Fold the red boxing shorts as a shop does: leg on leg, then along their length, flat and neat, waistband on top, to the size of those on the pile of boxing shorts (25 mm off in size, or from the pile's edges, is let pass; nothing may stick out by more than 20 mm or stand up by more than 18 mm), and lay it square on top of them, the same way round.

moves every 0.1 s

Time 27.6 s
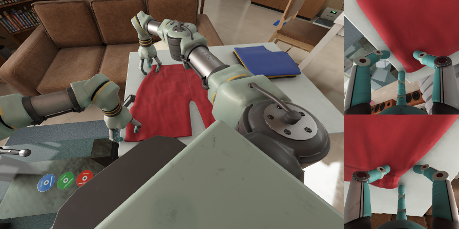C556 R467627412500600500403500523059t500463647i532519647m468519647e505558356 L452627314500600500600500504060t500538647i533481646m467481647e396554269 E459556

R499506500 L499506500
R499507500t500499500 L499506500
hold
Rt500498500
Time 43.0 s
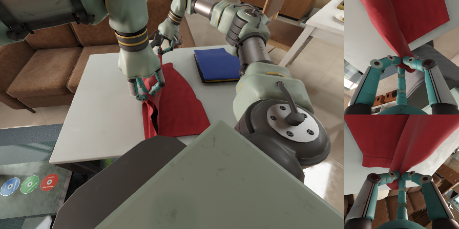C556 R482598411453588496412453500002t500488645i505505643m494505644e551550359 L481574317500600500600500508005t500511645i509495644m491495644e418518277 E459556

R486501499 L486501499 B494492500
R484501498 L484501498 B494491500
R484500498 L484500498 B493490499
R483501498 L482501499 B493490499
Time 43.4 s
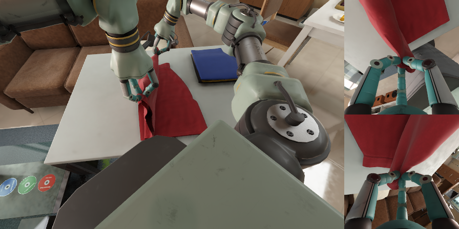C556 R478599410454588496411454499002t500488645i505505643m494505644e548550359 L476574316500600500600500508005t500511645i509495644m491495644e415518275 E459556

R482501498 L481500498 B492489500
R481501498 L480500497 B492488500
R479501498 L479501498 B491488500
R479501498 L479501498 B491488500
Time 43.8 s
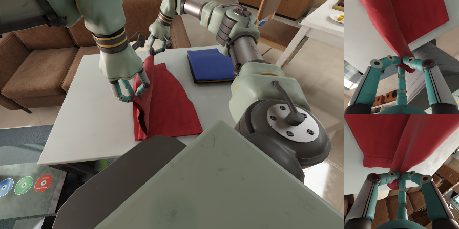C556 R472599410454588496411453500002t500488645i505505643m494505644e543550360 L470574316500600500600500508005t500511645i509495644m491495644e410518272 E459556

R478501497 L478501498 B490487500
R477500497 L477500497 B490486500
R479500497 L479500497 B491487500
R480499498 L481499497 B492488500
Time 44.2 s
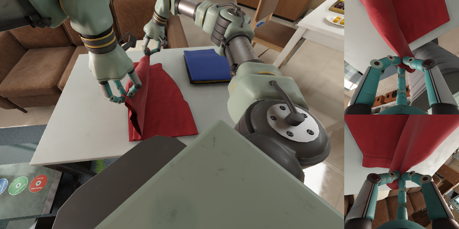C556 R468599409454589496411454499002t500488645i505505643m494505644e543550360 L466574315501600500600499508005t500511645i509495644m491495644e410517270 E459556

R480499497 L481499497 B491487499
R481498496 L482498497 B489485499
R483497495 L483497495 B488484499
R482497496 L481498495 B489484500
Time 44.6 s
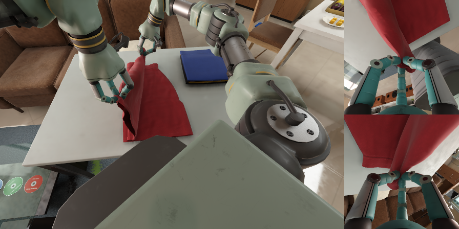C556 R462599408454588495411454500002t500488645i505505643m494505644e539550360 L461574314500600500600500508005t500511645i509495644m491495644e408516267 E459556

R478497496 L477499496 B489485500
R475498496 L475500497 B490486500
R476498495 L476499496 B490486500
R478498495 L478498495 B491486500
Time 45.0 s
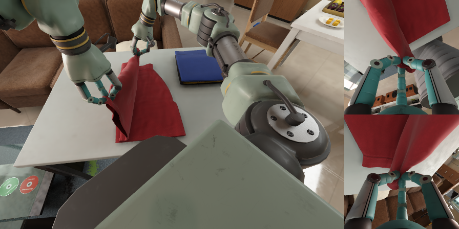C556 R455599408454589495411454499002t500488645i505505643m494505644e533549360 L453574313500600500600500508005t500511645i509495644m491495644e403516264 E459556

R480498496 L481498496 B491487500
R482498497 L481498496 B491488499
R481498496 L481499496 B491488499
R482498496 L481499496 B492488500
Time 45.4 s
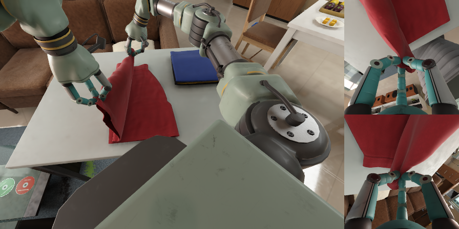C556 R448599407454588495411454499002t500488645i505505643m494505644e526549360 L446574313500600500600500508005t500511645i509495644m491495644e399516260 E459556

R483498496 L483499496 B492489500
R484499497 L484499497 B493490500
R485498496 L485498497 B493491500
R486498496 L486498497 B494492500
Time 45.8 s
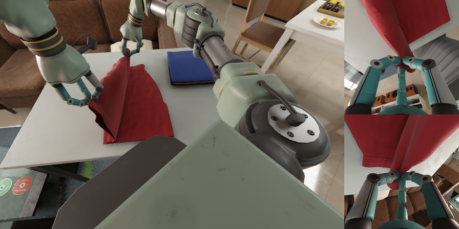C556 R443599406454588495411454499002t500488645i505505643m494505644e520549359 L441574312500600500600500508005t500511645i509495644m491495644e397516257 E459556

R488498496 L487498497 B494492500
R490498496 L488498497 B495493500
R491498497 L490499497 B496494500
R493499497 L492499498e496505498 B497496500
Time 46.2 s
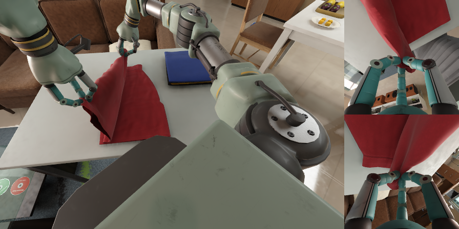C556 R439599406454588496411454500002t500488645i505505643m494505644e516549358 L437574312500600500600500508005t500511645i509495644m491495644e395516255 E459556

R493498497 L493499498 B497496500
R495498497 L495499498
L497498498 B499498500
R499498497
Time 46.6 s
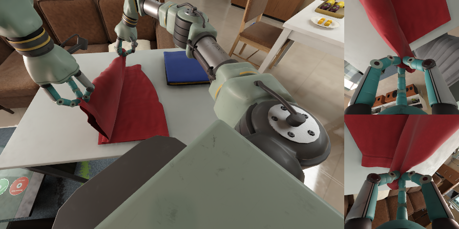C556 R438598406454589496411454499002t500488645i505505643m494505644e514548357 L436574312500600500600500508005t500511645i509495644m491495644e394516255 E459556

hold
hold
hold
hold
hold
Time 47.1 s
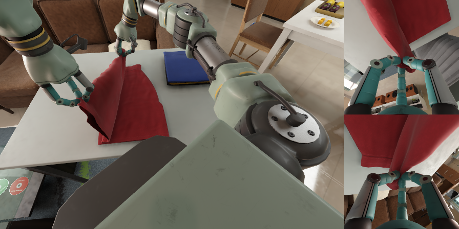C556 R438599406454588496411454499002t500488645i505505643m494505644e514548357 L436574312500600500600500508005t500511645i509495644m491495644e394516255 E459556

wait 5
L501499498
R501499497 L502500498
R502500497501499501500 L505502499
R503501497 L508505499
R503502498501498501500 L512507499500499500500
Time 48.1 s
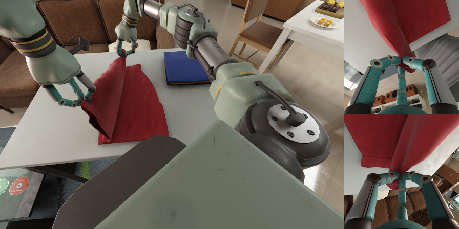C556 R438599406453588496412453499002t500488645i505505643m494505644e515549357 L437574312500600500600500508005t500511645i509495644m491495644e395517256 E459556

R504503498501498502500 L515509499
R505505498501497502500 L518512500
R506506498501497503500 L521514500501499500500
R506507498502496503500 L524516501
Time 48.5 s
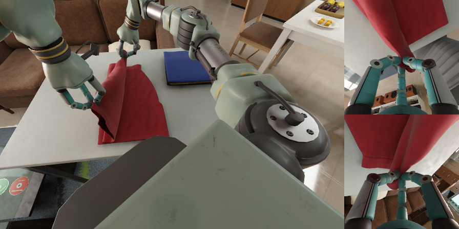C556 R439601406451587495413451496002t500488645i505505643m494505644e518551358 L443579312500600500600500509005t500511645i509495644m491495644e397519259 E459556

R506507499502496503500 L525518500501499500500
R507508499502496503500 L526519501500499500500
R507508498502496503500 L526519500500498500500
R507508498502496502500 L526519501
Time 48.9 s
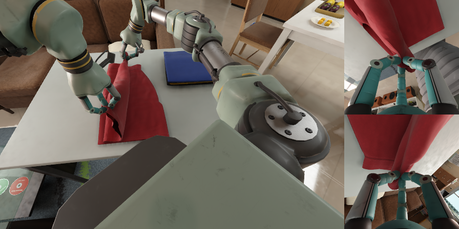C556 R441604406449586494415448491002t500488645i505505643m494505644e521554359 L451585313500600500599500511005t500511645i509495644m491495644e401524264 E459556

R507508499503496502500 L527519501
R507508499503496502500 L527520501500499500500
R507508499503496502500 L526520500
R507508499502496502500 L525520500500498500500
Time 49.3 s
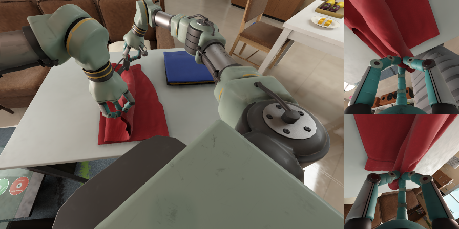C556 R443607406447585495417447485002t500488645i505505643m494505644e524556359 L460592314500600500599500512005t500511645i509495644m491495644e406528269 E459556

R507508499502496502500 L525520501
R507507499502496503500 L526521501
R507508499503496503500 L525521501501499499500
R506508498503496502500 L524521501
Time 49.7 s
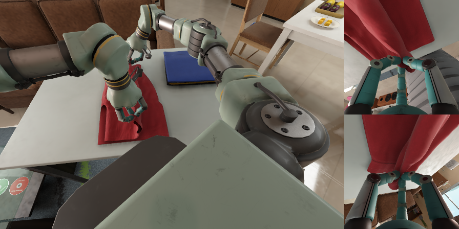C556 R445610407445583494419445480002t500488645i505505643m494505644e527559359 L468599315500600500599500514005t500511645i509495644m491495644e411534274 E459556

R506508499503496502500 L524521500501498499500
R506508499503496502500 L523522501
R506509499503496502500 L523522500500498500500
R505508498503496502500 L522522501e518523511
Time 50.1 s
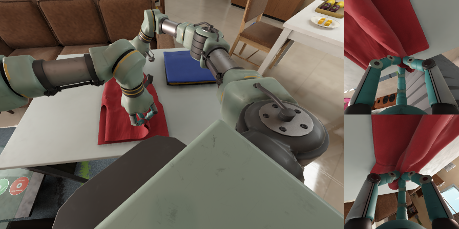C556 R447614407443582494421444475002t500488645i505505643m494505644e529561359 L475607315500600500599500516005t500511645i509495644m491495644e416539278 E459556

R504507498503496502500 L520521500500499500500e516521509
R504506499503496501500 L518519500500499500500
R504506499502497501500 L515516500
R503504499502497501500 L513513499501499500500
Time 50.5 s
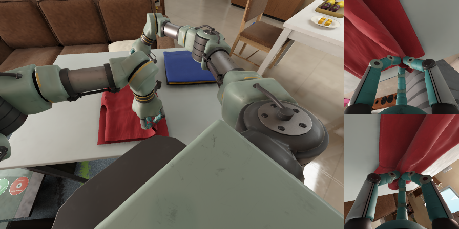C556 R448616407442581494423443470002t500488645i505505643m494505644e530563359 L482613316500600500599500517005t500511645i509495644m491495644e421545281 E459556

R503503498 L510510499
L507507499
R501500498501499500500 L504504499
hold
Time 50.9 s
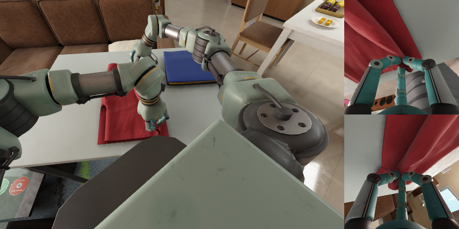C556 R449618407442581494424443468002t500488645i505505643m494505644e531564359 L484616316500600501598500517005t500511645i509495644m491495644e424547282 E459556

hold
hold
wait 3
R501496497 L501497498
R502495496 L502496497
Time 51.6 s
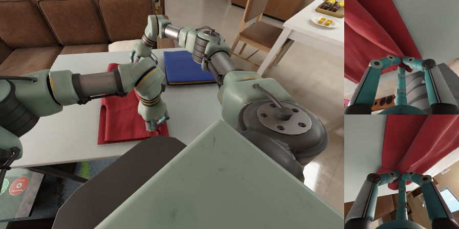C556 R449618407442581494424443467002t500488645i505505643m494505644e531564359 L485617316500600501598500518005t500511645i509495644m491495644e424547282 E459556

hold
hold
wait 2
R499497498 L499497499
R498496498500500501500 L498496498500500501500
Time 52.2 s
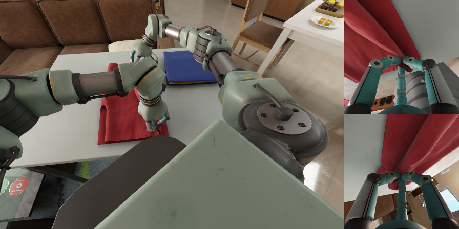C556 R449617407442581494424443467002t500488645i505505643m494505644e532563359 L485616316500600501598500517005t500511645i509495644m491495644e424547282 E459556

R497495498 L495493498499500502500
R495494497500501502500 L492490498499500504500
R493492497500502502500 L489486498499500505500
R491490497499502503500 L486483498499501506500
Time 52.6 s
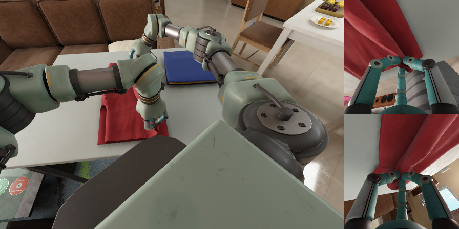C556 R448616407440580494425442468002t500488645i505505643m494505644e532563359 L483614316497600500598503518005t500511645i509495644m491495644e424544282 E459556

R490489497499502503500 L482479497499501508500
R487487497499502504500 L478476496499501509500
R486486497499503504500 L475473496499501510500
R485485496499503505500 L474472497498501511500
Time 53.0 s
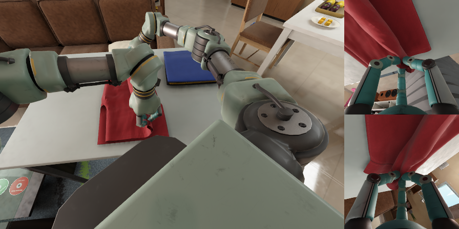C556 R444613406437578494427439471002t500488645i505505643m494505644e530563359 L476607315487599499598513516005t500511645i508495644m491495644e424535281 E459556

R484485496499503505500 L473471497498501511500
R484485496499503505500 L473471497498501512500
R484485496499503505500 L473472496498501512500
R484485496499503505500 L473473496498501513500
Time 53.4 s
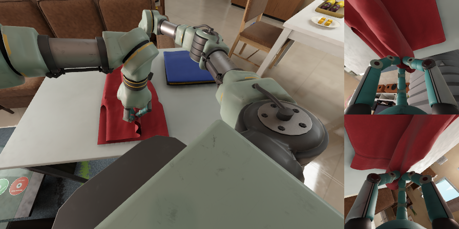C556 R438608406433574495429434474002t500488645i505505643m494505644e528563359 L467598314475597496596526514005t500511645i508495644m491495644e424524279 E459556

R484485496499503506500 L472473496498501513500e504474493
R484486496499503506500 L472473496499501513500
R485486496499503506500 L472473496499501513500
R484486495499503505500 L472474496499501513500
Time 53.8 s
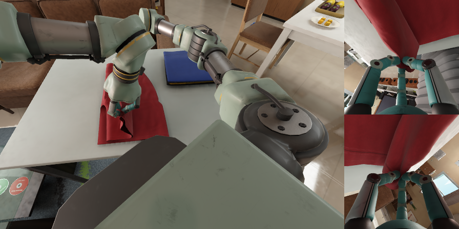C556 R433604405428570497433430478002t500488645i505505643m494505644e527563358 L457589313461592495591539513005t500511644i508495644m491495644e426515276 E459556

R484486495499504505500 L471474496498501513500
R483486495499504505500 L471475495498500512500
R483486496499503505500 L470476495498500512500
R484487496499503505500 L470476495498500512500
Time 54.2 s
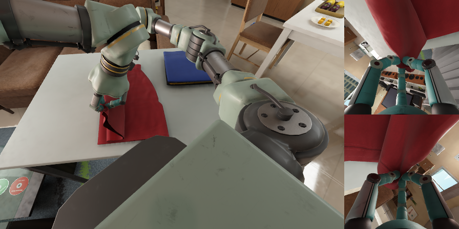C556 R427600404424565498436426481002t500488645i505505643m494505644e525563358 L447581312448585493585552511005t500511644i508495644m491495644e427506273 E459556

R484487496499503506500 L469477495498501513500
R484487496499503506500 L469477496499501513500
R484487496499503506500 L470478495499501512500
R484488496499503505500 L471480495499501511500
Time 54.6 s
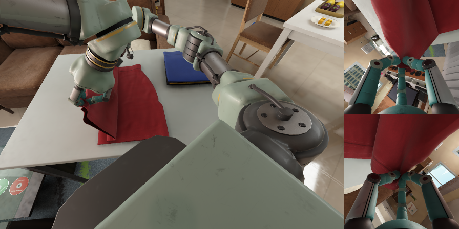C556 R422596403420560500440421484002t500488645i505505643m494505644e523563358 L437574311437577492577564509005t500511644i508495644m491495644e429499269 E459556

R486490496499503504500 L474482495498500510500
R488491496499503503500 L477485496498500509500
R490492497500502503500 L482487497499500508500
R492493497500501503500 L486490497499501506500
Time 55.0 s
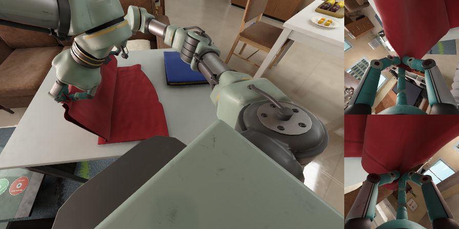C556 R417593403418557502443419487002t500488645i505505643m494505644e521564357 L429569310429570491570571508005t500511644i508495644m491495644e431495267 E459556

R494495497500501502500 L490493497500501505500
R497496497 L493495497
L496497498500500502500
hold
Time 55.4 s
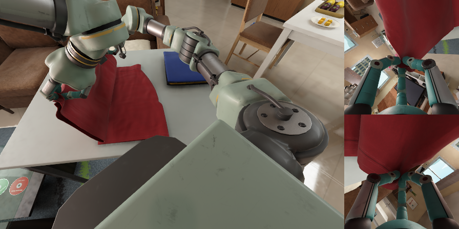C556 R416592403417556502444418488002t500488645i505505643m494505644e520564357 L426567310426567492566574507005t500511644i508495644m491495644e431494266 E459556

R500498498
hold
L500498498
hold
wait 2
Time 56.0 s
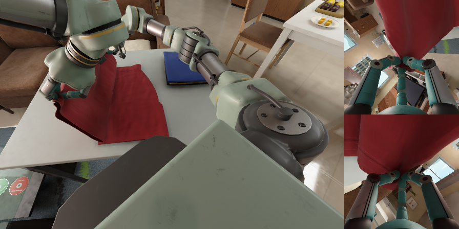C556 R416592403417556502444418488002t500488645i505505643m494505644e520564357 L425567310426566491566575507005t500511644i508495644m491495644e431494266 E459556

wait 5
R499497498 L499498498
R498496498 L497497498
R494494497501500501500 L494496498
R491492497 L492494497
R489490497502501502500 L490493497
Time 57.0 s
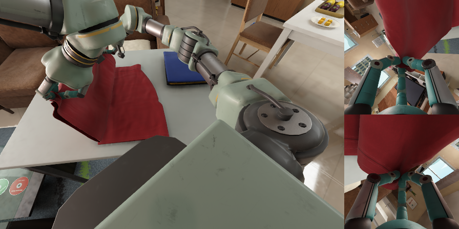C556 R414592403417555503445418488002t500488645i505505643m494505644e519563357 L424566310426566491566575507005t500511644i508495644m491495644e431493265 E459556

R488489497 L490492497
R489489496 L489492497
R489489496501501501500 L490492497
R489490497501501501500 L489492497
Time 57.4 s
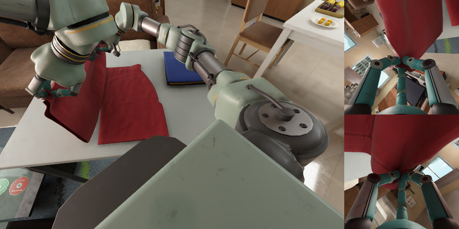C556 R410588402416554504446417487002t500488645i505505643m494505644e516562356 L421564309426567491566575507005t500511644i508495644m491495644e429492263 E459556

R489490497502501502500 L490492497
R491491497 L492493498
R494493497 L494495498
hold
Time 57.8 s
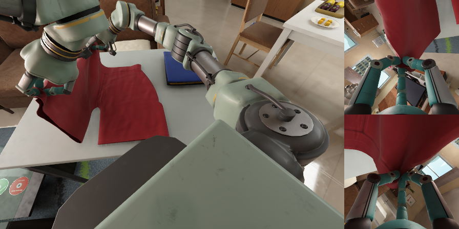C556 R407586402415553505447416486002t500488645i505505643m494505644e513561356 L418562309426567491566575507005t500511644i508495644m491495644e427490261 E459556

R499497498
hold
hold
hold
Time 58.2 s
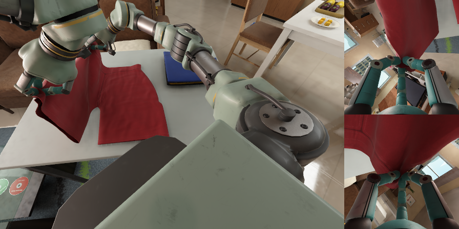C556 R407586402415553506447416486002t500488645i505505643m494505644e513561356 L417562309426566491566575507005t500511644i508495644m491495644e427490261 E459556

hold
hold
hold
hold
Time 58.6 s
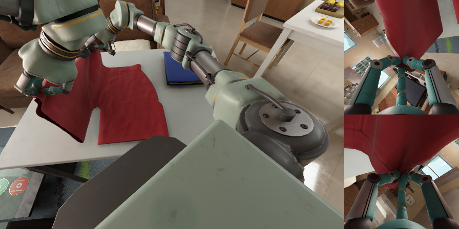C556 R407586402415553506447416486002t500488645i505505643m494505644e513561356 L417562309426566491566575507005t500511644i508495644m491495644e427490261 E459556

hold
hold
hold
hold
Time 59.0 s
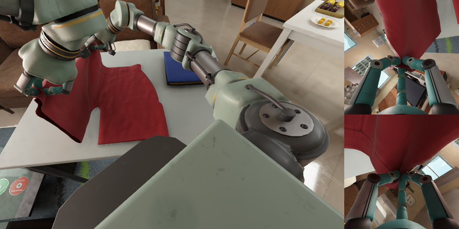C556 R407586402415553506447416486002t500488645i505505643m494505644e513561356 L417562309426566491566575507005t500511644i508495644m491495644e427490261 E459556

hold
hold
hold
hold
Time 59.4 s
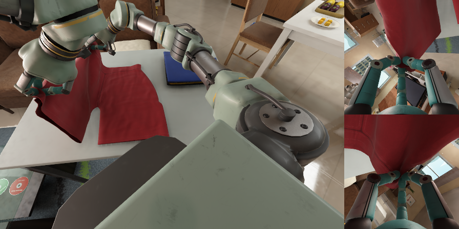C556 R407586402415553506447416486002t500488645i505505643m494505644e513561356 L417562309426566491566575507005t500511644i508495644m491495644e427490261 E459556

hold
R501498498 L501499498
R502498498 L503499498500500499500
R503499498500500499500 L506500498
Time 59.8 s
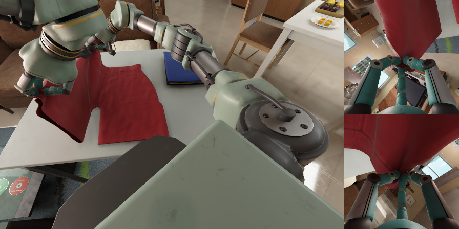C556 R407586402415553506447416486002t500488645i505505643m494505644e513561356 L418562309426567491566574507005t500511644i508495644m491495644e427490261 E459556

R505500498 L509501499e500506506
R506501499500499499500 L512502499500500499500
R508502499499499499500 L515504500501500498500
R510503500499499499500 L518505500
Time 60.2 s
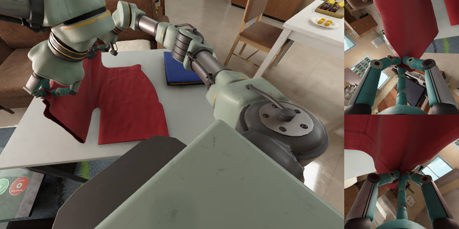C556 R409587402416554504446417486002t500488645i505505643m494505644e514561356 L422564309427568491568573507005t500511644i508495644m491495644e428492263 E459556

R512504500499499498500 L521507500501500498500
R513505500500498498500 L523509500500500497500
R513506499500498498500 L524513500500500496500
R514508499500498497500 L524517500501499495500
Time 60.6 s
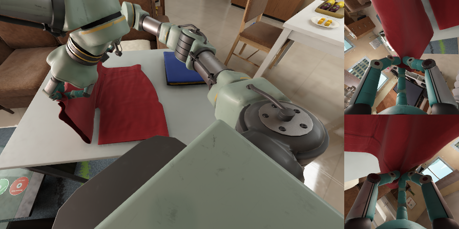C556 R413590403417556503445418486002t500488645i505505643m494505644e516562357 L429567310429570491570571507005t500511644i508495644m491495644e430494266 E459556

R514509500500498497500 L524520500501499495500
R514511500500498497500 L524521501501499494500
R514512500500498497500 L523523501501500494500
R514513500500497497500 L522524500501500494500
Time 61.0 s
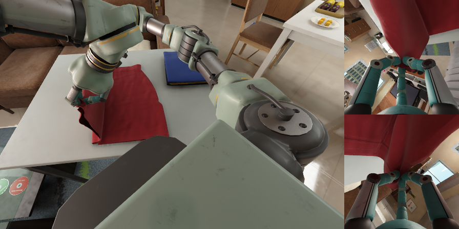C556 R417594403419558501442420485002t500488645i505505643m494505644e519563357 L437575311434575492574566509005t500511644i508495644m491495644e431499270 E459556

R514512500500497497500 L522526500501500495500
R514512500500497497500 L522526500501500495500
R514512500500498497500 L522525500502499495500
R514512500500498497500 L522524500502499494500
